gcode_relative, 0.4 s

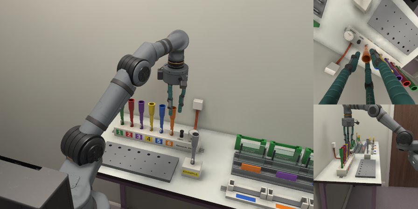R 644 -136 1005, 1 0 -100, -98 21 -1, 38. Base. Camera -390 -394 1641, 82 27 -50, 32 -95 2

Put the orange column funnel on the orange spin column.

G91 G1 X-9.4 Y0.1 Z50.4 A0.1 B0.0 C0.0 S37.7
